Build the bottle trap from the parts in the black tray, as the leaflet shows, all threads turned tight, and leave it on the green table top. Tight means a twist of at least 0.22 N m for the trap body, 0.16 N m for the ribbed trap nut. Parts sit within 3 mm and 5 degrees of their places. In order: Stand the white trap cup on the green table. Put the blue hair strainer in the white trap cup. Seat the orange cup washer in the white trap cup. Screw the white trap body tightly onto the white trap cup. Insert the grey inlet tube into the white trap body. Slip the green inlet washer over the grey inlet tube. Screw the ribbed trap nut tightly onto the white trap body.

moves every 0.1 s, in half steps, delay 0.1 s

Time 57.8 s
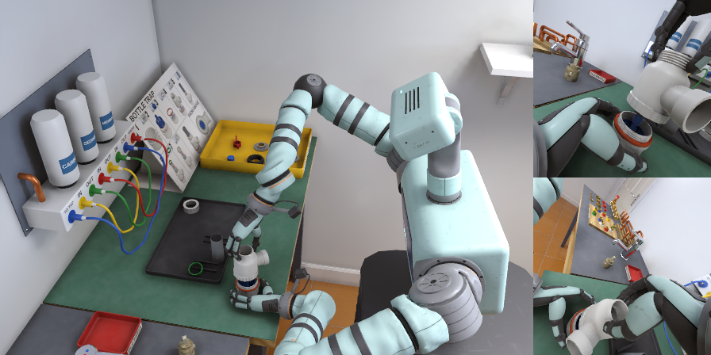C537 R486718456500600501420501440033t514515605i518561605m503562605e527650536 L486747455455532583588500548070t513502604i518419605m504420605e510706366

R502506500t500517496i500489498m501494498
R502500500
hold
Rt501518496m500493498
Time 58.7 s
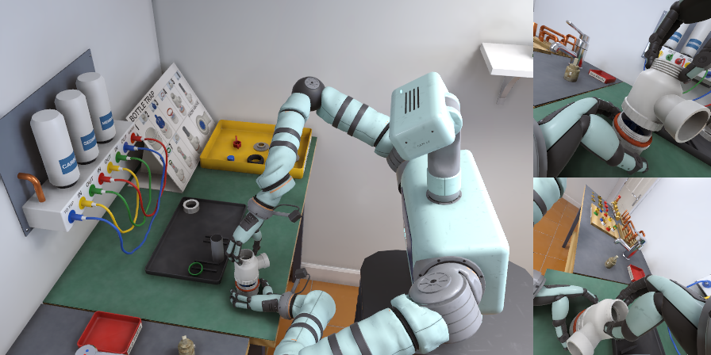C537 R486720455500600501420500440034t513515604i518561605m504562605e526651535 L486747455455532583588500548070t513502604i518419605m504420605e510706366

R502508500
R502504500
R502500500
hold
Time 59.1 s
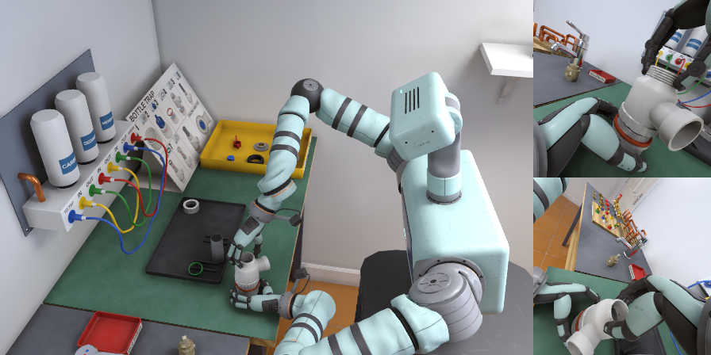C537 R486722455499600502420500440034t513515604i518561605m504562605e526652535 L486747455455532583588500548070t513502604i518419605m504420605e510706366

hold
R504498500t502520495i499487497m500492498 Lt500497500i500505500m500503500
R504500502498500500500t502523494i499486496m500491497 Lt500495500i500507500m500505500
R502504502i499485496 Lt500495500i500507500m500505500
R502506500 Lt500495500i500507500m500505500
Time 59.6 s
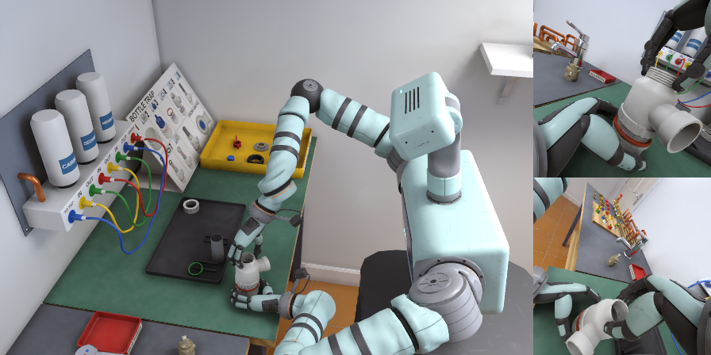C537 R486723455499600501420500440033t513515604i518561605m503562605e526653536 L486747455455532583588500548062t513498605i518424605m504423605e510706366

R502504500m500491498 Lt500495500i500506500m500505500
R502500500 Lt500495500i500506500m500505500
Lt500495500i500501500m500505500
Rt503526492i499484495m501490497 Lt500501500m500505500
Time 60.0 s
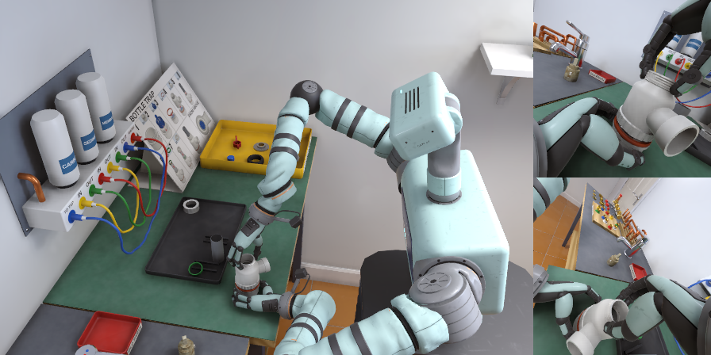C537 R486724455499600501420500440033t513515604i518561605m503562605e525653535 L486747455455532583588500548053t513494604i518429605m504429605e510706366

Rt503529491i499482495m501489497 Lt500499500i500502500m499500500
Rt503532489i499480494m501488496 Lt500486499i500510499m500503499
R502500500500502500500t503531490 Lt501473496i500518498m500507498
R502500500500522500500t503529491i498482495m500489497 Lt502465493i499522497m500511498
R502500500500546500500t503528491i498483495 Li499522496
R500500498500574500500t503527492m500490497 Lt503466492i499524495m500512498
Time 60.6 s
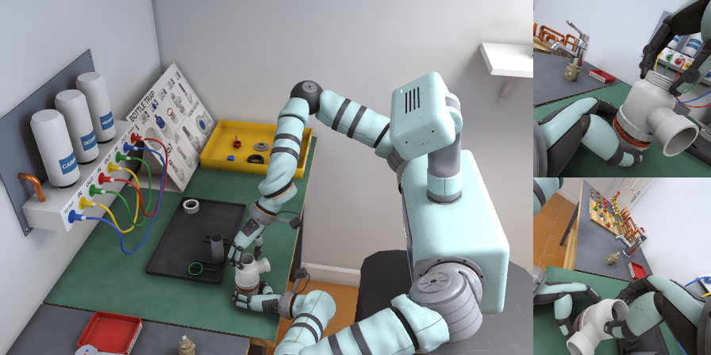C537 R486724456499600501413500450033t513516604i518561605m504562605e524653533 L486747455455532584588500548049t513492604i517431605m503430605e510706366

R500500498500598500500t503526492i499484496 L502498500
R500500498500608502500
R500500498500610502500t503525493
R500500500500610502500
